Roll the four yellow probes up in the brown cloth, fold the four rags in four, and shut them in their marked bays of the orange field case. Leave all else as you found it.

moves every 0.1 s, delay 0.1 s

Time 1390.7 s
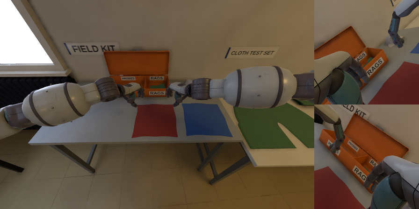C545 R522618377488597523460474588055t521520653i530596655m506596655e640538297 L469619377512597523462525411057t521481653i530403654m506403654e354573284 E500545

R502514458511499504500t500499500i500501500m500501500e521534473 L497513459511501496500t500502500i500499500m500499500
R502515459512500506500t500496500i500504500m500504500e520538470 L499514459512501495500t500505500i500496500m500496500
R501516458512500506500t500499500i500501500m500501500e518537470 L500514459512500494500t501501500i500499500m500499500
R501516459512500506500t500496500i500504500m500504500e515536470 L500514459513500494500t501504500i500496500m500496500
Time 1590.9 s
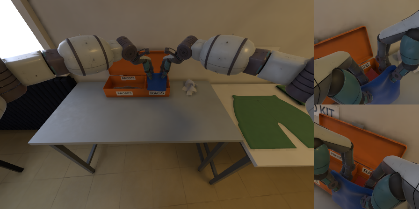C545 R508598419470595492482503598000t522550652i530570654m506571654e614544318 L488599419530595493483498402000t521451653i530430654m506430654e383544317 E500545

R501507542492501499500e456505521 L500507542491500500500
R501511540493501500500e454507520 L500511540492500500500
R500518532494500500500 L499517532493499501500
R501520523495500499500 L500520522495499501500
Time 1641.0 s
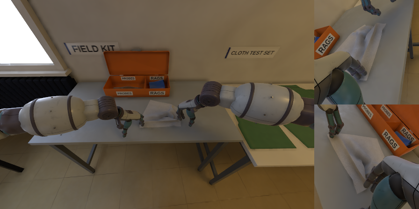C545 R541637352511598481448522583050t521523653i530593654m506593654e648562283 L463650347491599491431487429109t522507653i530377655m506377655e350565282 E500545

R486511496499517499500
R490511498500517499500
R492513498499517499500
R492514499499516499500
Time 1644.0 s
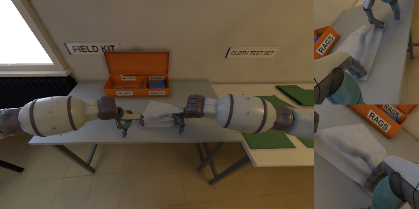C545 R533649350504597477485523596050t521523653i529593655m506593654e640571290 L463649347491599491431487429110t522507653i530377655m505375655e349565282 E500545

R498502488499499500500 L498503488498499501500m501502500
R497502486 L497503486m501503500
R497502486 L497503485499499501500
R497502485499499499500 L496503485
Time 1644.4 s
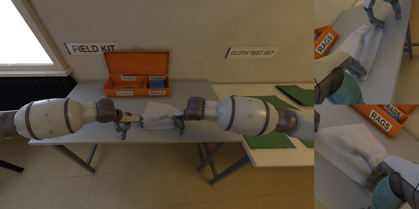C545 R532649345504597477485523596050t521523653i530594654m506593654e641572288 L462650342491599491431487428110t522507653i530377655m506376654e347565278 E500545

R498502485 L496503486
R498502486499498500500 L497503486498499500500m500503501
R498502486i500500501 L497503486
R498502485 L497503485498499501500
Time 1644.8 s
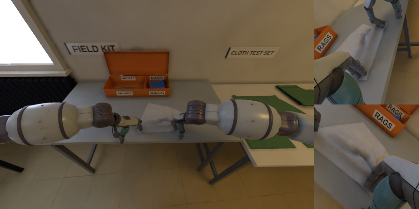C545 R531649339504597477483523596050t521523653i530594655m506593654e642573286 L461650336492599491432488427109t522507653i530377655m506376654e345566275 E500545

R498502485499499499500i500499500 L497503485
R498502485 L497503486499499501500
R497502486500499500500i499500500 L497503486m500503501
R497502486500499500500 L497503485498499501500
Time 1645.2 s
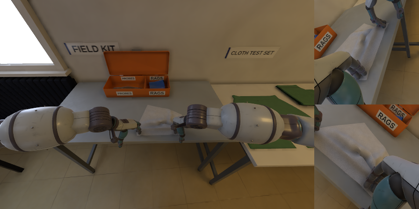C545 R530649334505597477482523596050t521523653i530593655m506593654e643574286 L460650332492599491433488427109t522507653i530377655m506377654e343566272 E500545

R497501486499499500500 L497503485
R498502485 L496503485498499501500
R498502487499499500500 L496503487
R498502489i501500500 L497503489
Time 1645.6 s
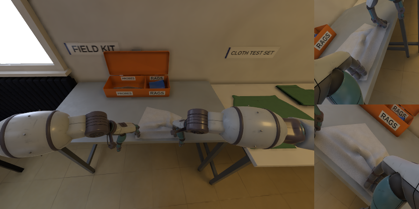C545 R529649328505597478481523595050t521523653i529593655m506593654e644575284 L458650326492599491434488426109t522507653i530377655m506377654e342566269 E500545

R498502492 L498503492
R499502495499499499500 L499503494
R500502497 L499503496
Ri500501500
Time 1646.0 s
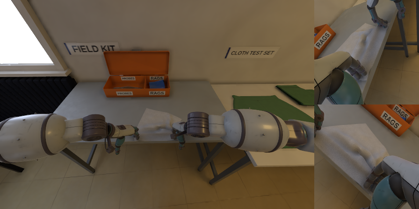C545 R529649325506597478480523595049t521523653i530593655m506593654e644575283 L458650323492599491434488426109t522507653i530377655m505377654e340566266 E500545

hold
hold
R500499500 L500500500
R500496500500499500500 L500496500t500499500i500501499
R501491500 L501489501498500501500i500501500
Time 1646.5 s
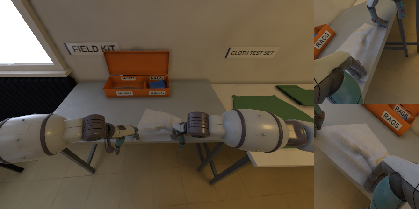C545 R529648325506597477479523595050t521523653i530593655m506593654e644575283 L458649322492599491434487426108t522507653i530378655m506378655e340565266 E500545

R502486501500498501500 L504483502498499501500t500498500m500501500
R503483503500496501500 L511482503498498501500t500497500i500502500m500500499
R506483506500495501500t500498500i500501500m500502500 L519484503499497501500t500493502i500506501m500501500
R508486510501492501500i500502500 L525490502499496501500t500498500i500502500m500502500
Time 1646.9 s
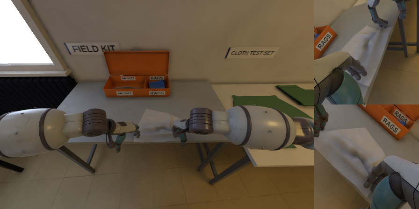C545 R530643326506597478475523594050t521523653i530593655m506593654e646573283 L461643323491599488436485425103t522503653i530380655m506380655e342564269 E500545

R511489514501490501500i500501500 L528494501499495501500t500496500i500501500e518508528
R513492516501488501500t500498500i500503500m500502500 L529497500500494501500t500490501i500505501m500503500e521510529
R513493516501488501500i500501500m500501500 L529497500500494501500t499501500i500501500e522511528
R513495516501488501500t500497500i500503500m500503500 L529497500500495500500t499502500i500499500m500500499e523512527
